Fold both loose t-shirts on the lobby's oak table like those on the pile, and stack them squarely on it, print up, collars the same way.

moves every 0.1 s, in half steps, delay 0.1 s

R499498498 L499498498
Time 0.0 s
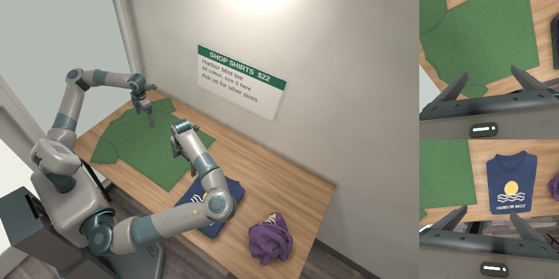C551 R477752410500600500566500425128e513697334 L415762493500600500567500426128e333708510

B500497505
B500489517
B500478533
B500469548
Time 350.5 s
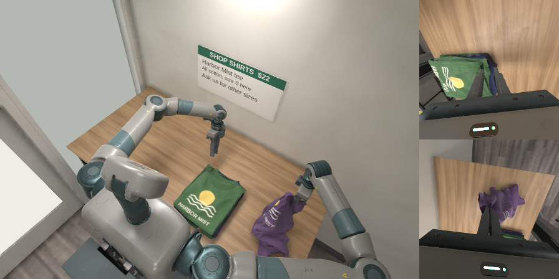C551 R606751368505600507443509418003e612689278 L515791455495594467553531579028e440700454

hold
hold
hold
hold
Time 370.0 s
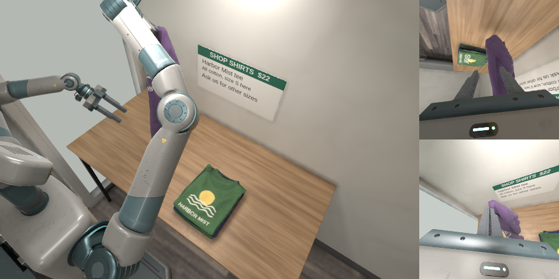C551 R450617475518561577566551445003e482616361 L399723462572568488511505599063e273677434

R501592508483482494500 L495492504502490489500
R500592506483480494500 L495492504501488487500
R500592506483480494500 L494490507501488487500
R501588504485480493500 L494490507501488487500
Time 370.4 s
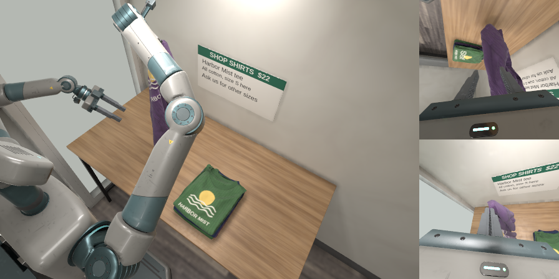C551 R451633478512568573574543448003e486622364 L398722463578563494505504600063e269678431

R500584500486480490500 L496490506503488486503
R501580497486482490500 L495490504503488486500
R500578496486480490500 L493490505503486486500
R500582494484480491500 L493490505503486486500
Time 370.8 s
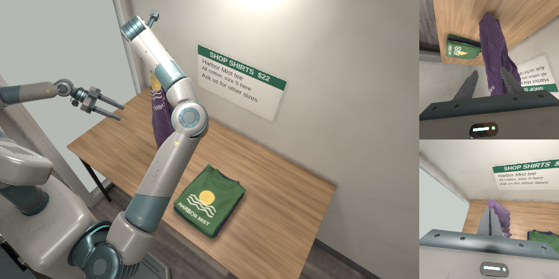C551 R451647479508573568581535453003e489629367 L397721465583556500499502600066e266678428

R500586494482478492500 L494492507503486486500
R500590496482476492500 L496492506503488486500
R500590496481476490500 L496492506501488487500
R500590496481476490500 L495492504502490489500
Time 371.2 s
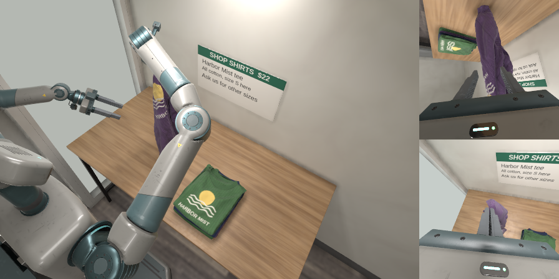C551 R451661479504579561588526460003e491635369 L396720467586550507491501600066e262679424

R500586494481476488500 L497492503502490489503
R500582494481476488500 L497492503503490490500
R500576494483478489500 L496492501503492490500
R500566496486480490500 L496494501503492492500
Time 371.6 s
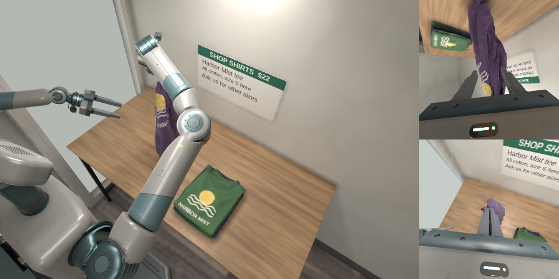C551 R451676479502585553594517470003e492642372 L396719468589545512486501599069e260679422

R502556495488484492500 L498494501502494493500
R502542495491486493500
R502528495493490494500 L501496497501498497500
R500514496 L500496496
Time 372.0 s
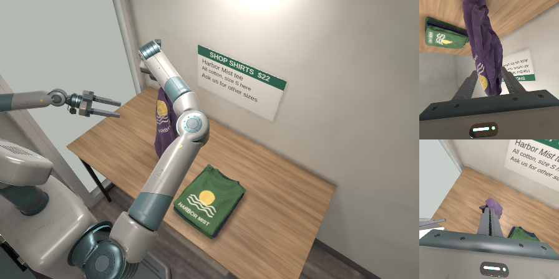C551 R451685479501588547597511478003e491646374 L395719469590541516483500599069e259680420

R500506494
hold
hold
hold
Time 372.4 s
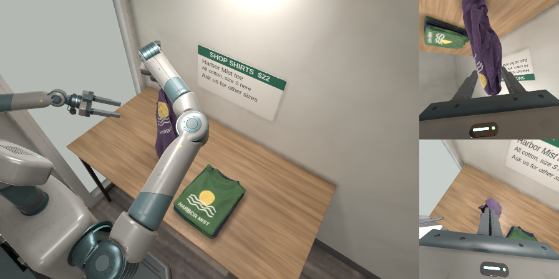C551 R451686479501589546597509479003e490647375 L395719469590541516483500598069e259680420

hold
hold
hold
R502496495 L504496494
hold
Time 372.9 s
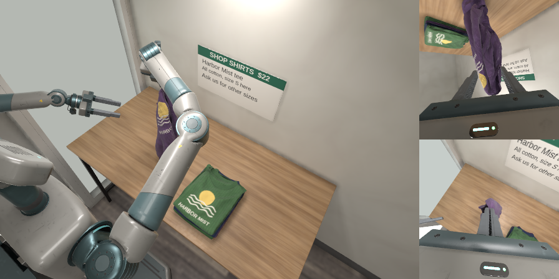C551 R451686479501589546597509479003e490647375 L395719469590541516483500598069e259680420

hold
hold
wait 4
L504496500500500500497
L509494507501504502493
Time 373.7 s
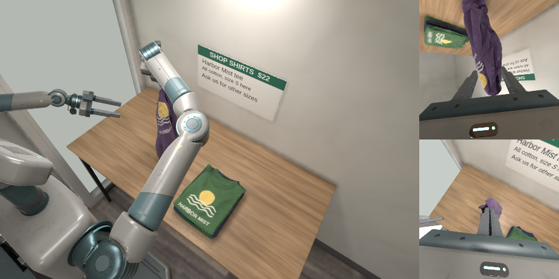C551 R451686478501589546597509479003e490647375 L395719469590541516483500598069e259680420

L516494520500508504500
L521492528498512507496
L527490539499514509500
L532490546500516511496
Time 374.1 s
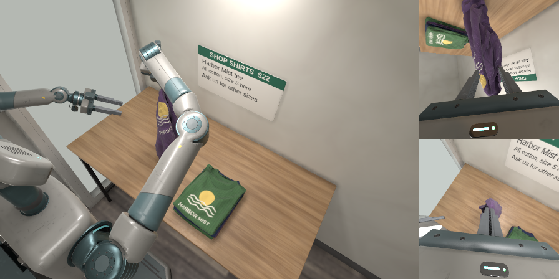C551 R451686478501589546597509479003e490647374 L397718471590542514485500599058e262680423

L534488551500518513500
L537488552500520513496
L537490552500520513500
Re493502505 L538490550500520513496e579490562
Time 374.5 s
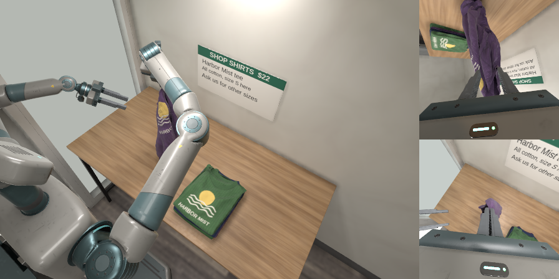C551 R451686479501589546597509479003e490647374 L401717479588547505494500600050e271679432

L544494543500520513500
L554498535502520512497
L568506528502522512500
L582508520502522512496
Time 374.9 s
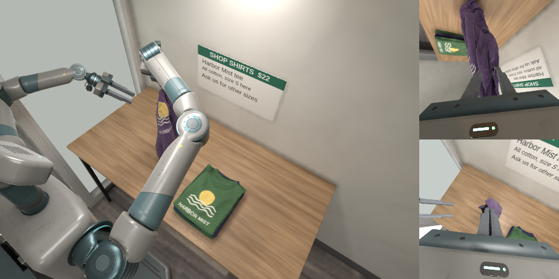C551 R451686479501589546597509479003e491647374 L409716488584554494508500600043e283678442

L589510514502522512500
L589510509502520512497
L574508504503516507500
R500496496 L556506500502512506500
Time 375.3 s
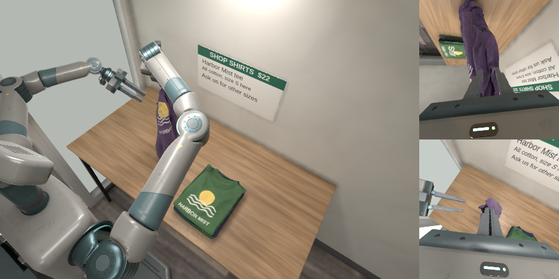C551 R451686479501589546597509479003e491647374 L422718491579559484520500598036e300677451

L533504498
L516500496
hold
hold
